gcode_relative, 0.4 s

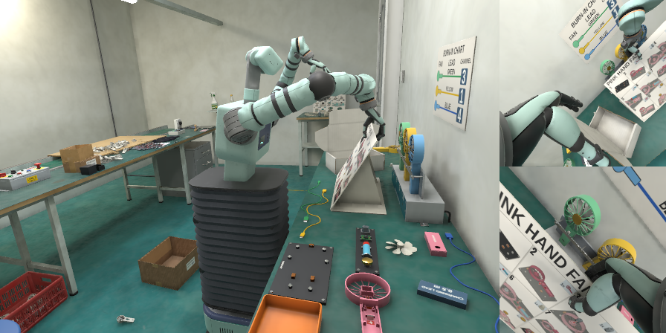R 534 32 238, -34 0 -94, 94 -2 -34, 22, tips 13 24 104, 18 56 105, 4 60 105. L 311 334 461, 0 0 -100, -100 0 0, 81, tips 13 10 103, 18 -89 104, 3 -90 105. Base. Camera 459 -1253 485, -31 91 -27, 95 30 -7

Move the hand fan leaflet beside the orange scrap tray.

T1 G91 G1 X-2.8 Y0.1 Z-5.8 A0.0 B0.0 C0.0 S29.3
T1 M100 (thumb) 0.1 2.1 -0.3
T1 M100 (index) 0.0 -0.9 -0.2
T1 M100 (middle) 0.0 -1.6 0.0
